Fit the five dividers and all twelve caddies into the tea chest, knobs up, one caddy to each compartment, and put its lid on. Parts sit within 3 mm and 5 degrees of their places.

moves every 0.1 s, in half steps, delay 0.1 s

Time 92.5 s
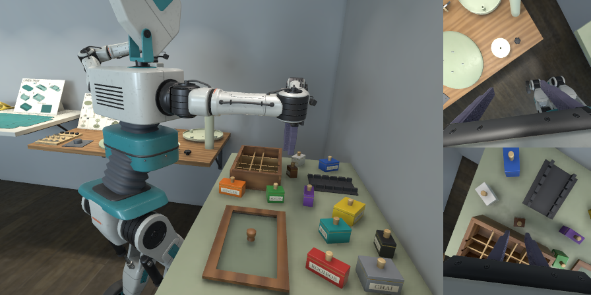C519 R573596514499600500514500401042e551536442 L414557606500600500578500438128e342509595

hold
R503500499499500497500
hold
hold
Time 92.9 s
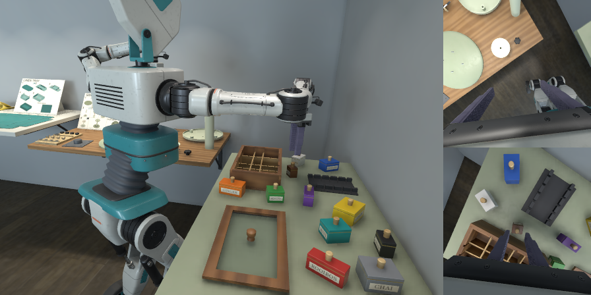C519 R577596514500600500517500401042e551536444 L414557606500600500578500438128e342509595

R500518500
R500538500500498500500e500502496
R498552499
R498554499
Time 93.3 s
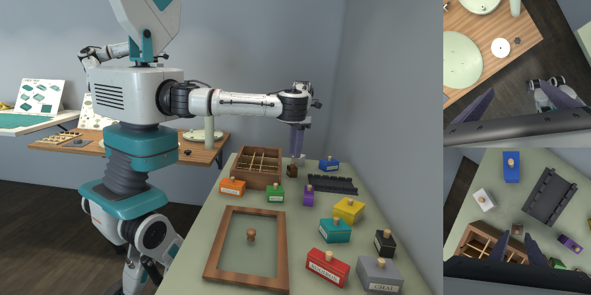C519 R577601514500600500517500401042e551536443 L414557606500600500578500438128e342509595

R496548498
R498532499
R500516500
hold
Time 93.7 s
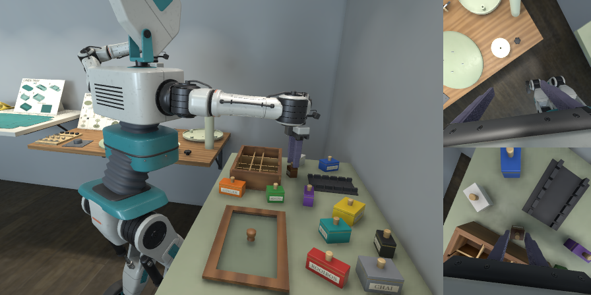C519 R577610513500600500517500402042e551539443 L414557606500600500578500438128e342509595

R500500500
hold
R500500500500500500460
R500500500500500500460
R500500500500500500460
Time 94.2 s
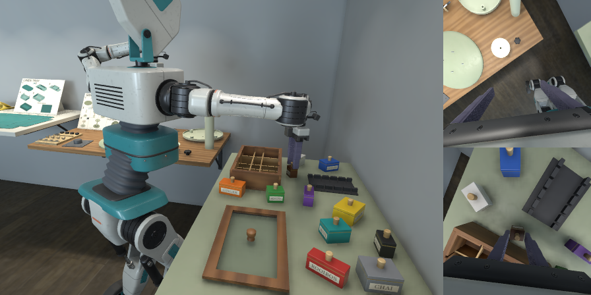C519 R577611513500600500517500402042e551539443 L414557606500600500578500438128e342509595

R500500500500500500464
hold
hold
R500496500
R500480500
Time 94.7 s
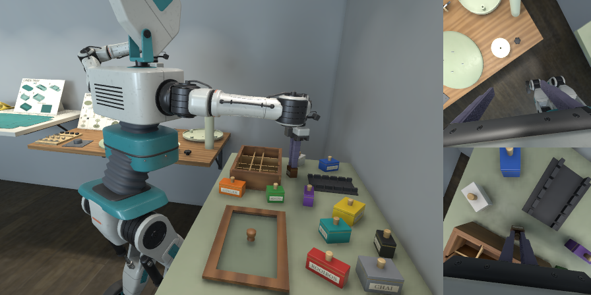C519 R577611513500600500517500402015e551539443 L414557606500600500578500438128e342509595

R499460502
R497438501
R492420498500502500500
R471414495500510500500
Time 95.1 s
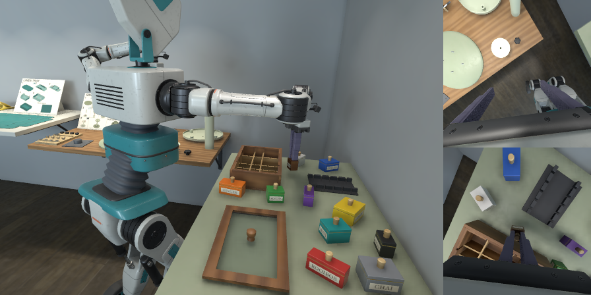C519 R576601513500600500517500401015e551537443 L414557606500600500578500438128e342509595

R447420493500518500500
R422440491499524502500
R407462487499528502500e494486478
R396484486499528502500e494490478
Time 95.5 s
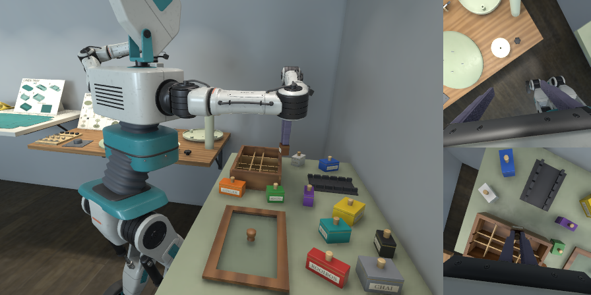C519 R563585512501600500502500400015e550533439 L414557606500600500578500438128e342509595

R396500486498528504500e495496484
R408514488498526504500
R425526491498520504500
R453532494501512503500
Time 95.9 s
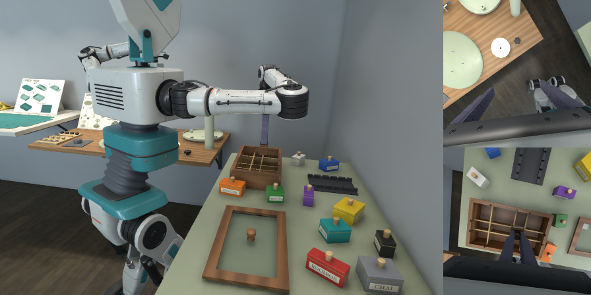C519 R542586509501600500483500402015e549532436 L413557606500600500578500438128e342509595

R479532497
R492522498
R498508499
hold
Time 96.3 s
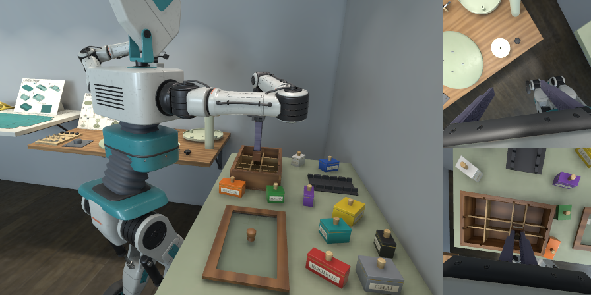C519 R538591508500600500479500402015e549533434 L414557606500600500578500438128e342509595

hold
R496504503
R495508502
R497516501
R500520500
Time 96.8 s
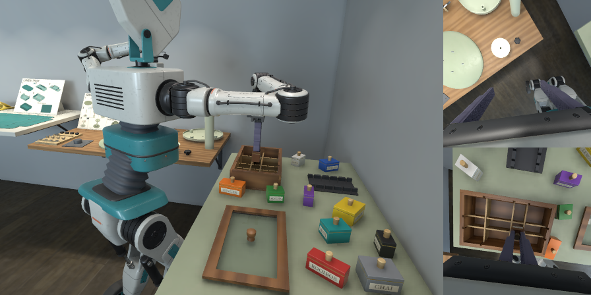C519 R537592508500600500479500402015e549534434 L414557606500600500578500438128e342509595

R500522500
R500522500
R500520500
R500516500
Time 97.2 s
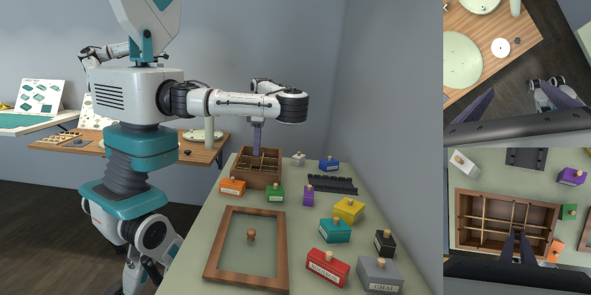C519 R537597508500600500479500402015e549535434 L414557606500600500578500438128e342509595

R500516500
R500516500
R500510500
hold
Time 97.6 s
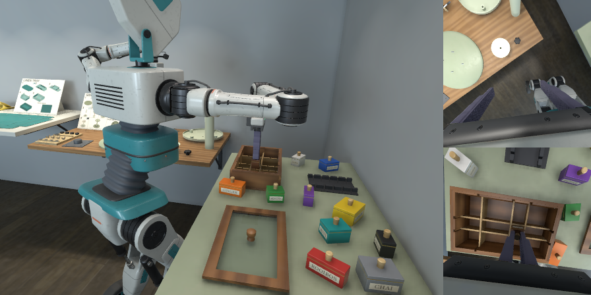C519 R537601508500600500479500402015e549536434 L414557606500600500578500438128e342509595

hold
R500510500
R500522500
R501528498
